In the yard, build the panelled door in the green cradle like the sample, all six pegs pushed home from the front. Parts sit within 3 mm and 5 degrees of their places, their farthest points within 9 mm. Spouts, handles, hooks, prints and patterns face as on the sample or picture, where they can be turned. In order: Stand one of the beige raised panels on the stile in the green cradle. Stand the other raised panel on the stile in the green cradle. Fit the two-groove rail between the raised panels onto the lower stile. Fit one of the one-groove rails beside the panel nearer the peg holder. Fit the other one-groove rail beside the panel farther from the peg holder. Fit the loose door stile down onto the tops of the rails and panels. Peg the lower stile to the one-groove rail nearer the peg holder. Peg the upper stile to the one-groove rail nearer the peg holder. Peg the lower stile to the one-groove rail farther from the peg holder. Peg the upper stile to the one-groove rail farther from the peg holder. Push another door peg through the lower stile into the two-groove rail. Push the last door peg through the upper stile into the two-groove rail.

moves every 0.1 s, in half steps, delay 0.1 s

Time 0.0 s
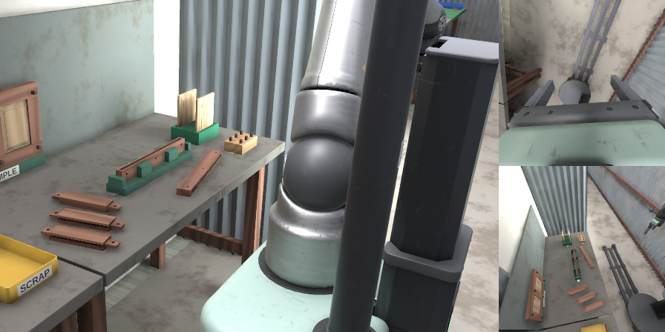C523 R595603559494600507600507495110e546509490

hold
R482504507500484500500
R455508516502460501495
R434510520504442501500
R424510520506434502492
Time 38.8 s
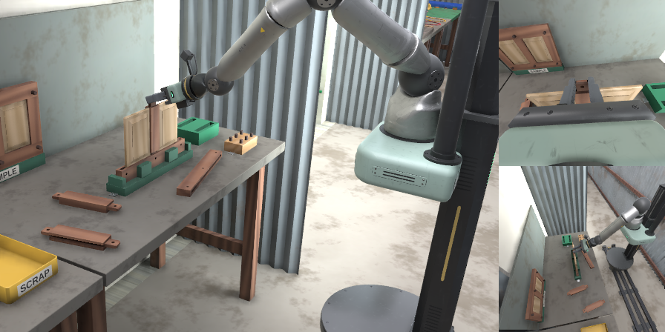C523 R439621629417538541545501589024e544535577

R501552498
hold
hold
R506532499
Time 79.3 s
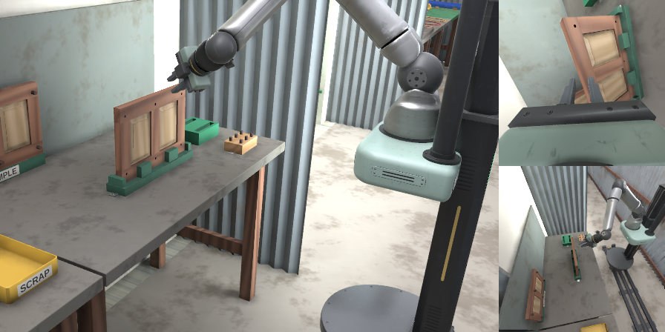C523 R458612628445562557529577444024e552524633

R558556560460544519500e519504550
R564564565454550520500
R567566567454556520500
R567564567456558521500
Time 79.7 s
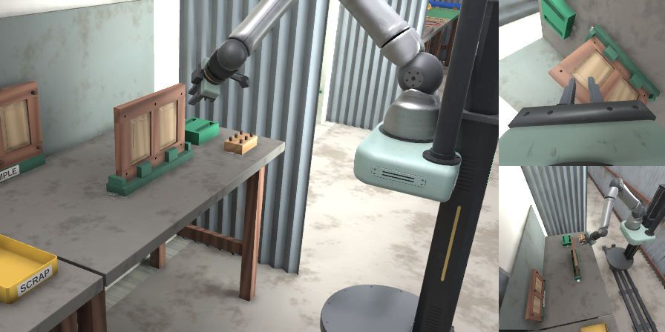C523 R470625640455571554495558419024e556525644

R567564567458560521500
R567564570461562518500e523520561
R567566570465564516500e522524563
R567564567467564517500e524526557
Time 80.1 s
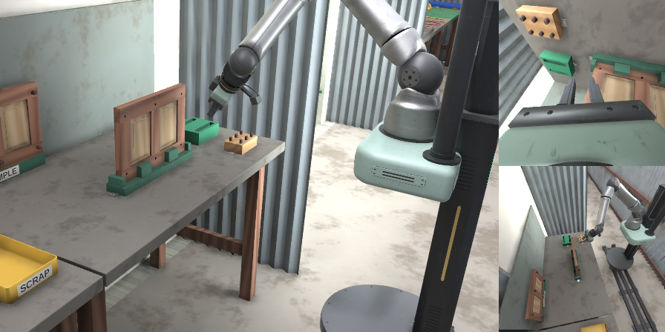C523 R486639656469581549448529420024e561528657

R567564564469566517500e526526555
R567562567473566515500e525530552
R560556559479560511500e523528548
R550546549481550508500
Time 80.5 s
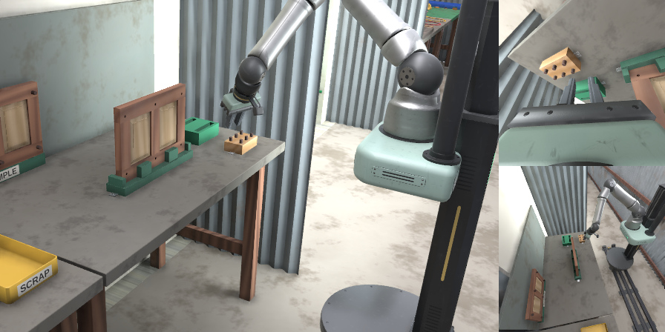C523 R500653670482588544413507451024e567535669

R534532534487536507500
R523522520491524505500
R511510509496512502500
hold
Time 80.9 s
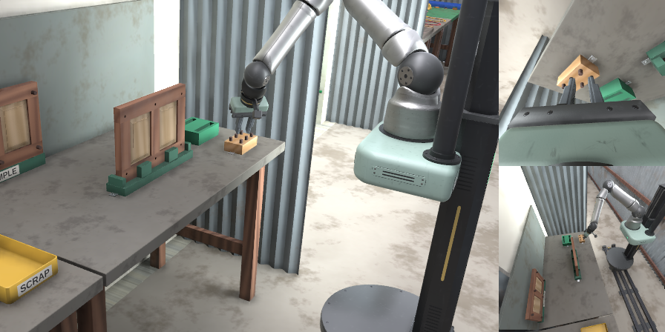C523 R506658675487591540405500469024e570537673

R500500500
hold
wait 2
R498512506
R496524512
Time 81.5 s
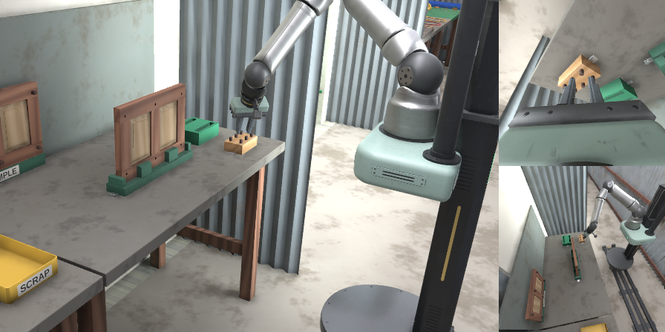C523 R505658675487591540405500469024e569538674

R495534514
R495534516
R497530513
R495520509
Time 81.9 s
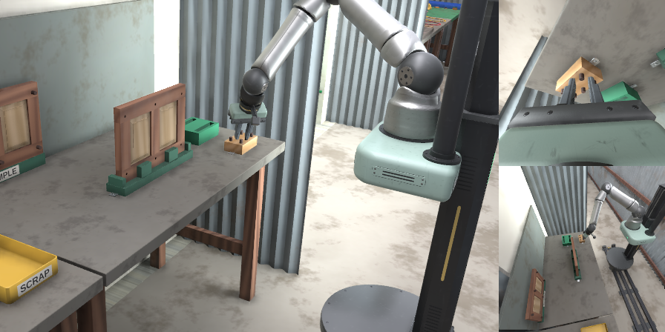C523 R505665679487591540405500469024e567544676

R499512504
hold
hold
hold
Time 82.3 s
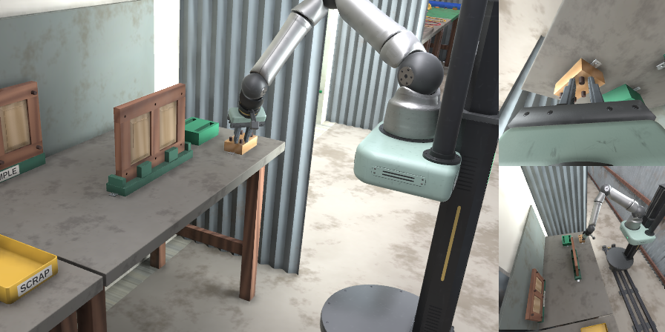C523 R504667680487591540405500469024e566545676

hold
R500500500500500500476
hold
hold
hold
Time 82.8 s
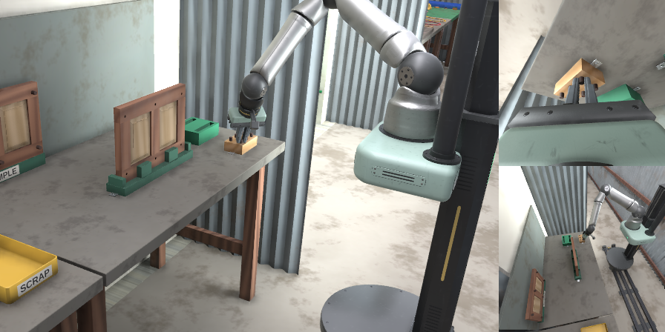C523 R504667680487591540405500469010e566545676

R500490500
R500474500e514484501
R498456499500498500500
R497444498501494498500
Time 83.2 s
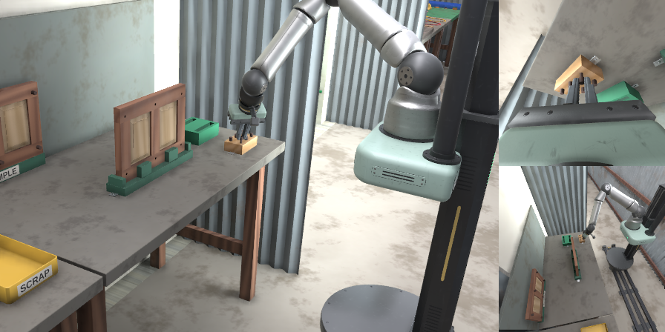C523 R504662680487591540405500468010e569541676

R491454493506474495500
R482484484514446488500
R474502478521428483500e484498485
R471500475523424483500
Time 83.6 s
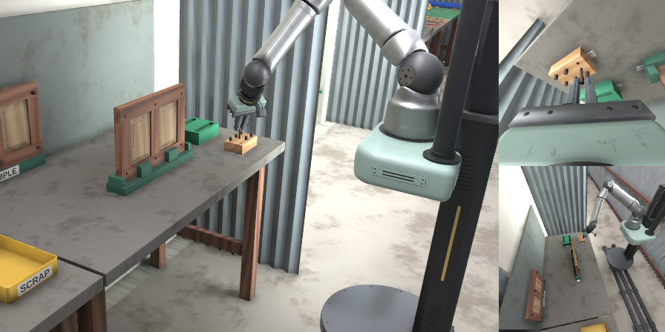C523 R500656676479588543423512437010e569537672

R472494474525424481500
R472490474527426481500
R473492476530426480500
R471490475533428480500
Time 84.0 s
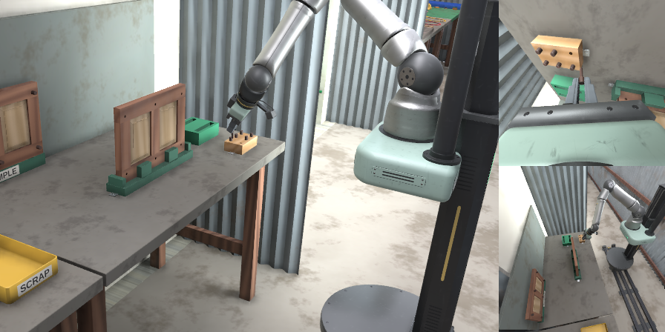C523 R494655671466583545473537411010e564534666

R472490474536430480500
R472490474539430479500
R472492474542432479500
R474496475544434479500
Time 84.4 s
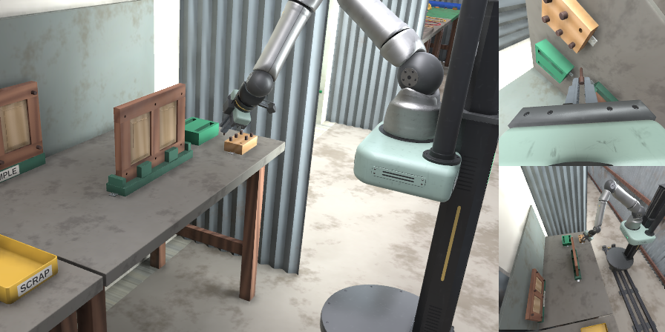C523 R488653665454575547527562426010e559532658

R474502478547438478500
R477506480550442478500
R479514481554444476500
R481518483557446476500
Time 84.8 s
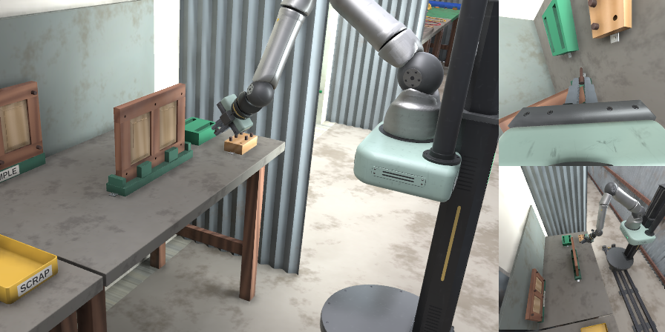C523 R483654660444566550564573476010e550534649

R481520483558448477500
R479522481558448477500
R479522481560448475500
R479522481560448475500
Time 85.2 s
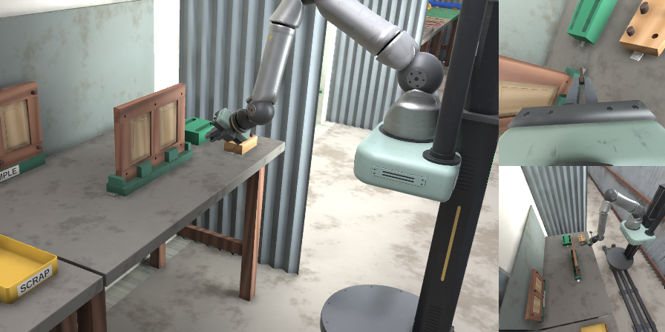C523 R478659656434554552574557536010e540541638

R480522480558448477500
R480524480558448477500
R479522481554452479500
R475520486547458481500
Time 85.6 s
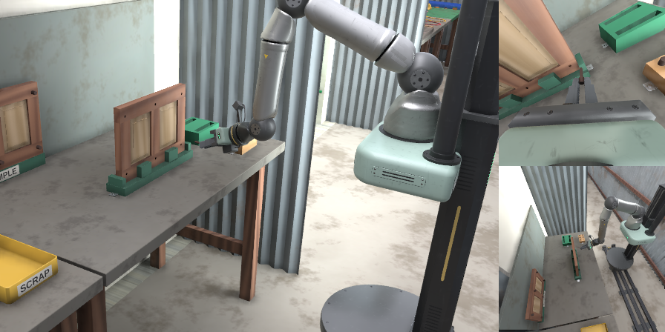C523 R473664652423544546557518580010e533549627

R471514495534470486500
R468506506518484493500
R477502510
hold
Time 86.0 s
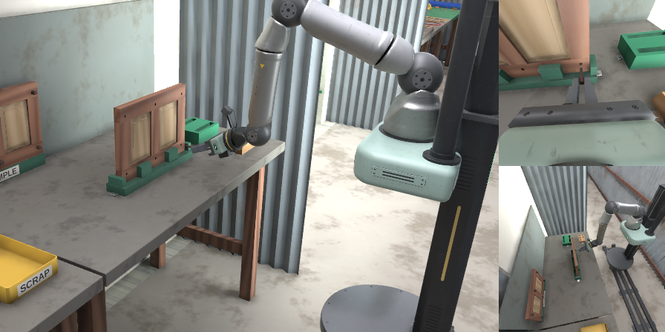C523 R467666653419542541545500589010e531552624

R497500500500500500500
hold
R500500500
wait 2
R495500504
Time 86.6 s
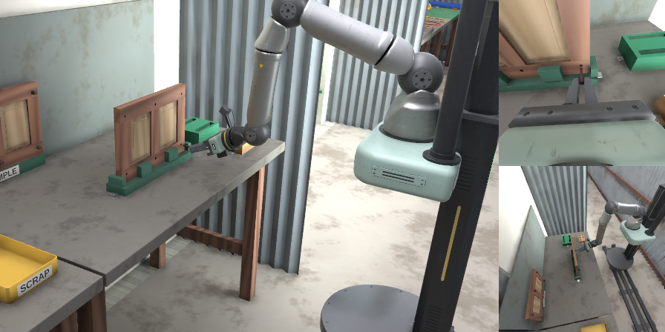C523 R467666652419542541545500589010e531552624

R487500507
R487500507
R488500506e498504493
R485500506e495504486
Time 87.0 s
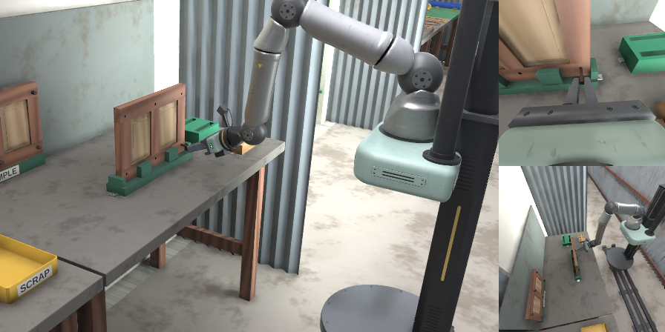C523 R465666654419543541545500589010e531553624

R481500508e495506486
Re498502493
R483498509
hold
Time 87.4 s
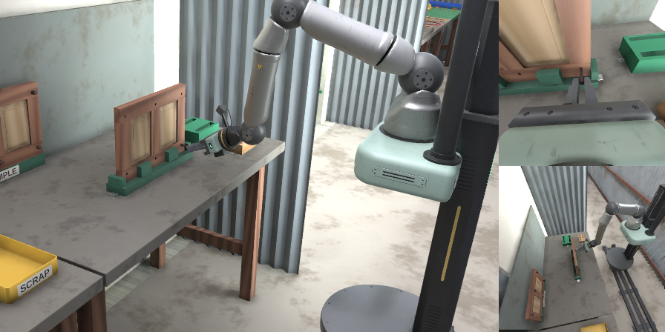C523 R465666654420543541545500589010e530553622

hold
R476500512e496508495
R471498515e494510488
R464498517e494510488
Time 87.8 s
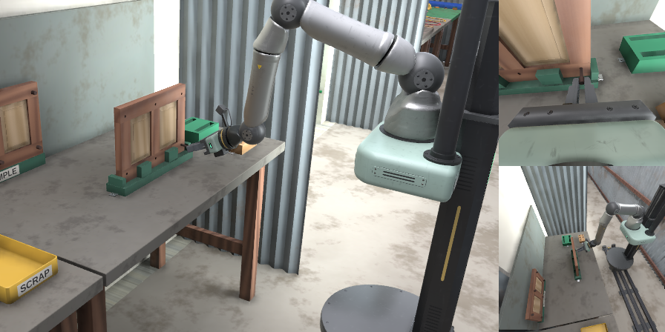C523 R464666654420544541545500589010e530553620

R461496518e495512491
R467496517e495512494
hold
hold
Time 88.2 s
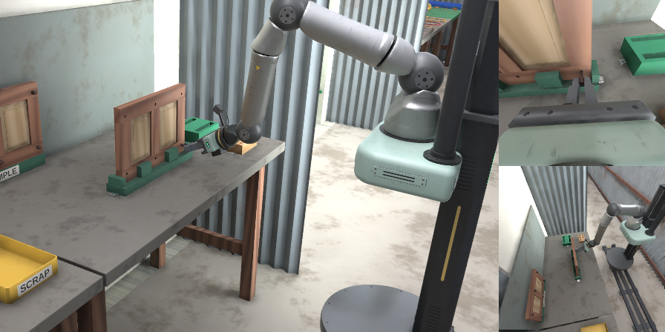C523 R463666655420544541545500589010e529553618

hold
R465498519
R456498521
R452498523
R452496523
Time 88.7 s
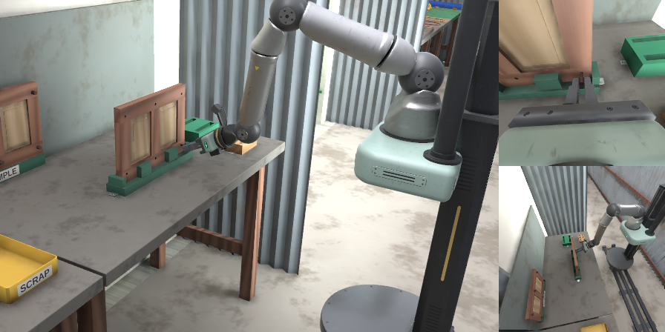C523 R461667655420544541546500589010e529554618

R452496523e498514519
hold
hold
hold
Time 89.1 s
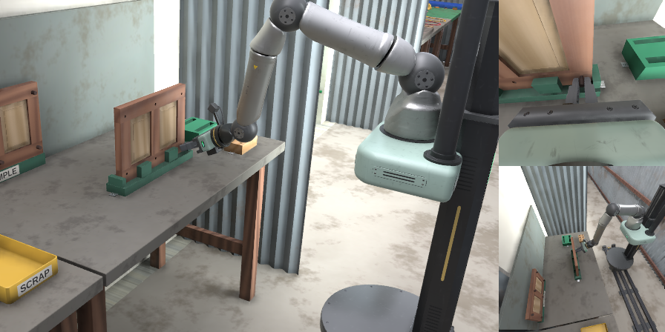C523 R459667656420545541546499589010e529554620

R473496512
R481496508
R489498504
R497498500
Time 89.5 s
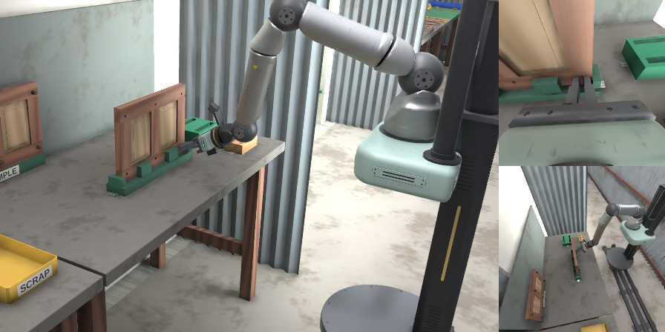C523 R459667656420544541545500589010e529554620

R499498502
R499498502502500504510
R499498502500500503509
hold
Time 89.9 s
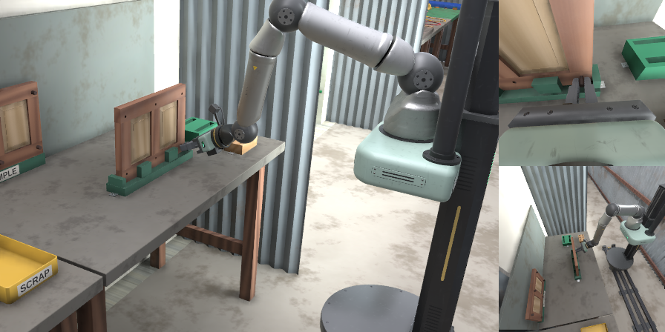C523 R459666656420543541546500589020e529555620

hold
R502500497
R517500491
R529500485502500501500
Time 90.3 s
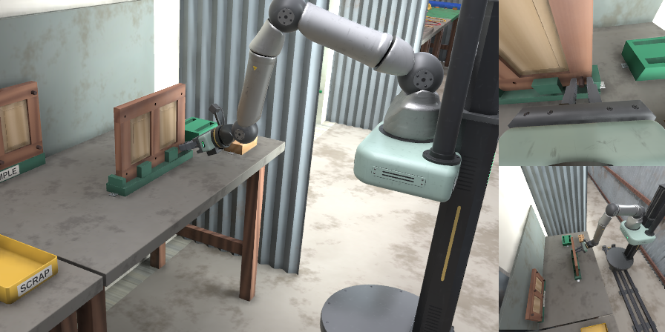C523 R460666656419542541545500589019e529554619

R528502486505500509500
R519502492508500516500
R510502497
R503500500502500504500
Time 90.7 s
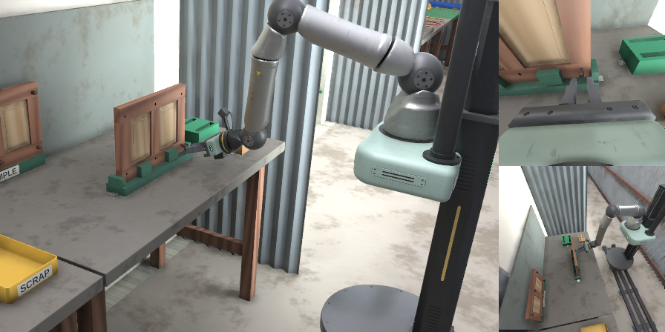C523 R465667653417535543545500589019e528557618

hold
R500500500500500500481
hold
hold
hold
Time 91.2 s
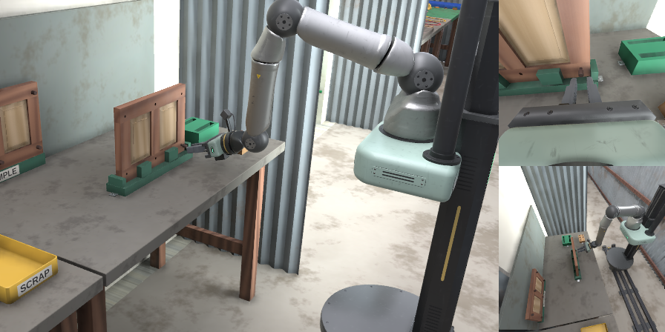C523 R465666653416534543545500589019e528558618

hold
hold
hold
R491500505
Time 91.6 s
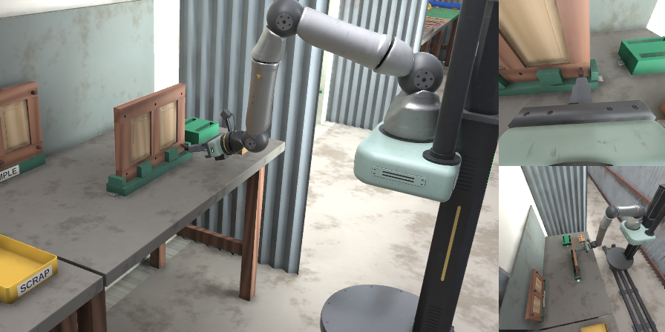C523 R465666653416534543545500589000e528558618

R483500509
R479500511
R477500510
R471496515
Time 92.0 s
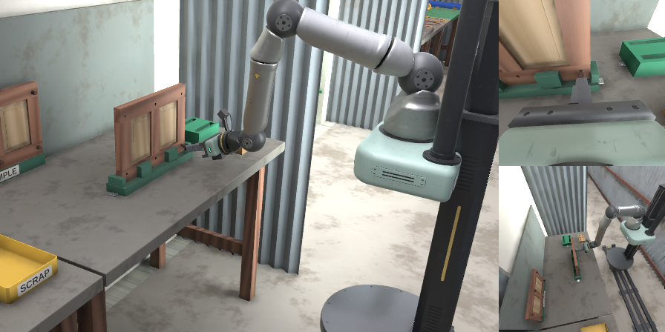C523 R463667654417535542545500589000e528558618

R465494519
R465492519
R471494518
hold
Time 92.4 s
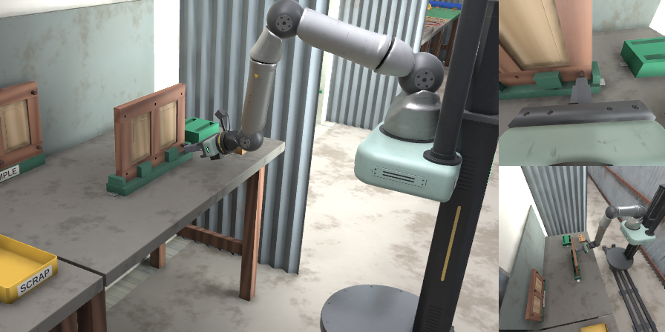C523 R461667655417536542545500589000e528559619

hold
hold
R468490518
R463488522
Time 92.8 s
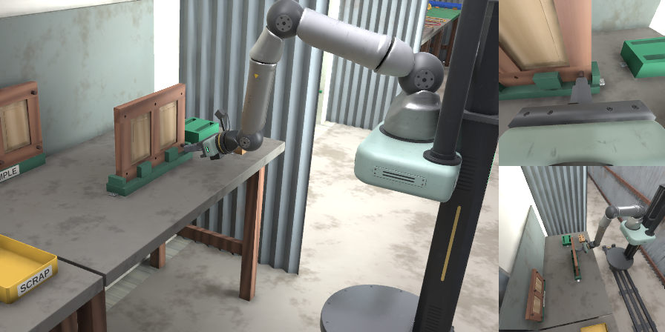C523 R461667655417536542545500589000e528559619

hold
R466488521
hold
hold
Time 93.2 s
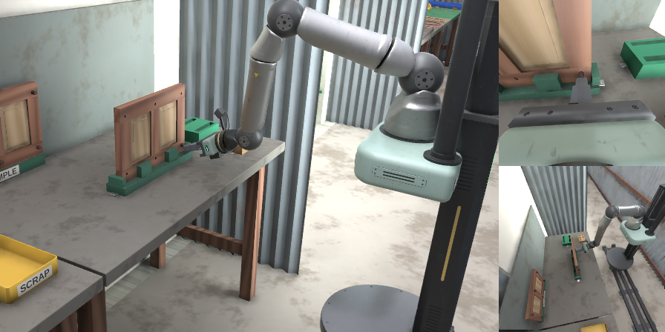C523 R461667656417536542545500589000e528558619

hold
R479494511
R495496504
R516498492
R539500482499502502500
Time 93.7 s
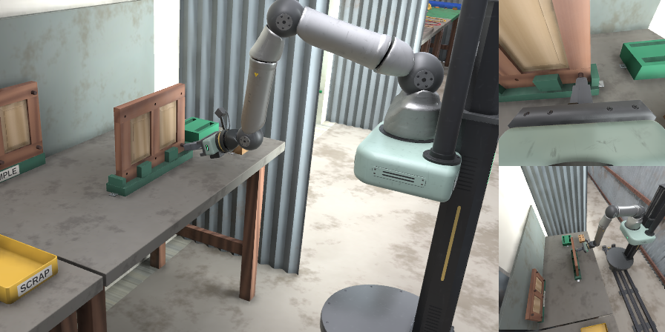C523 R462666656416534543545500589000e528558619

R551496484484508505500
R547494498465518509510
R540494513449530514507
R536494523437536517500
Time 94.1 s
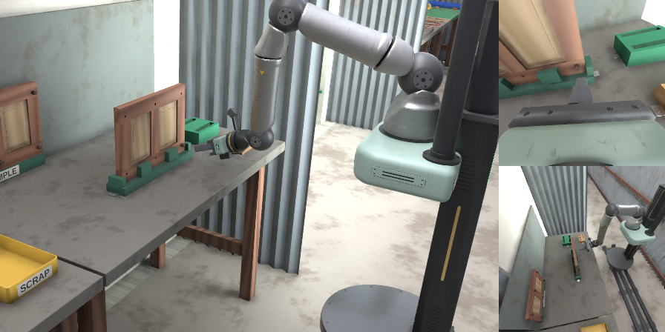C523 R473665654420539545556524579004e531552625

R534494529434538517504
R534494529431540517500
R532494524433542519500
R532492527435544518500
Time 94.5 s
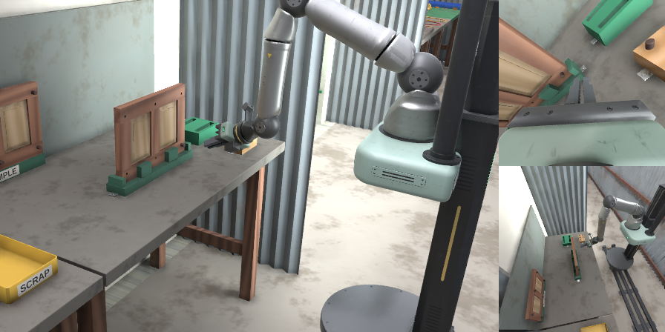C523 R480664660428552545568564535006e540544642

R532492527437546517500
R533494526437548517504
R533494526441552518500
R534492529444554517505
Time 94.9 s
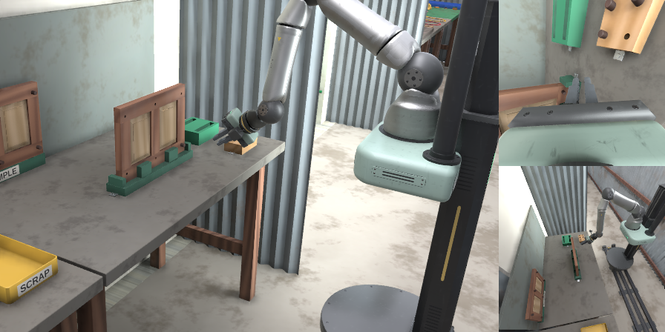C523 R487662665435563543562576482010e552539657

R533492526445556516500
R533492526446558514506
R533492526449560514500
R535494527451564515503
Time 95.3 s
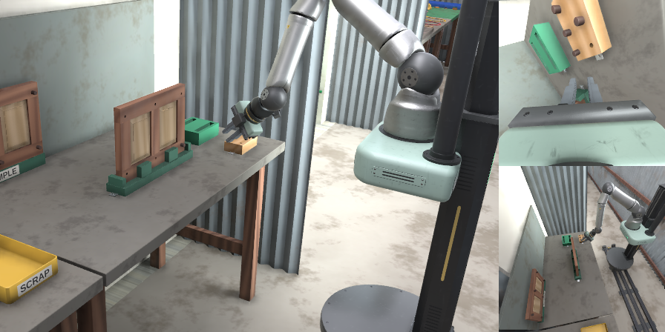C523 R494660671446573541533563430021e563536667

R534492529455566516500
R532492527459566514500
R533492526460568512500
R535492527463570512500e531484512
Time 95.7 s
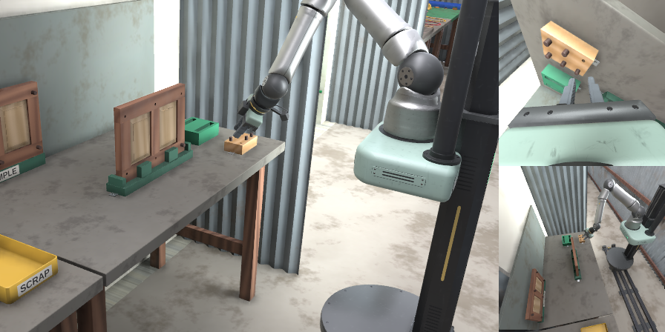C523 R502659677457582539483536408024e573534673

R536492525463570512500e531484509
R532494524464568510500
R523502523470556510500
R513516520478542508500
